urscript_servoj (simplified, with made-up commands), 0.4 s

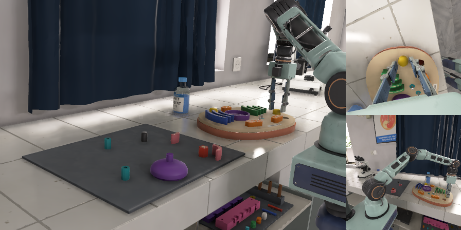R joints 21 56 -52 71 43 72 23, 432 -457 75, 0 0 -100, -100 10 0, 42. Torso joints 437. Base. Camera -204 952 400, 63 -73 -25, -75 -66 5
servoj([0.3743, 0.9720, -0.9035, 1.2429, 0.7490, 1.2638, 0.4003])
rq_move(177)
set_torso([0.437])
set_base([0.000, 0.000, 0.0000])

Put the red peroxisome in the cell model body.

servoj([0.2079, 0.8498, -0.9812, 1.4116, 0.7098, 1.2615, 0.4435])
set_base([0.000, 0.000, -0.0001])
